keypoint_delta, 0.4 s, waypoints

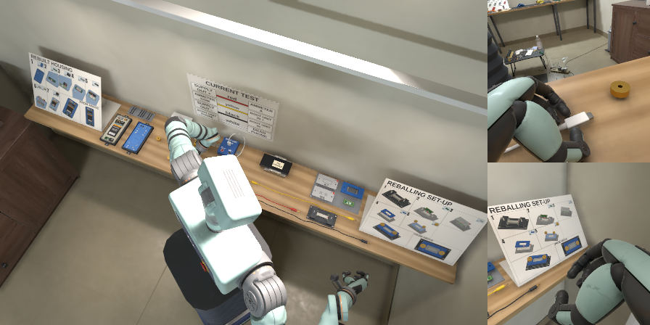R 410 1329 264, 2 72 69, 100 -5 3, 10, tips 15 23 90, 15 56 92, 5 37 62. L -277 1597 868, -56 81 17, 29 0 96, 10, tips 15 -23 90, 15 -55 91, 6 -36 63. Base. Camera 1592, 1 88 47, 100 -1 0

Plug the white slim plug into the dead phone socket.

R500500500495500501504499501t500499501i500500500m500500500 L500501500498502494502502506t499495500i500504501m500500500 B500500500
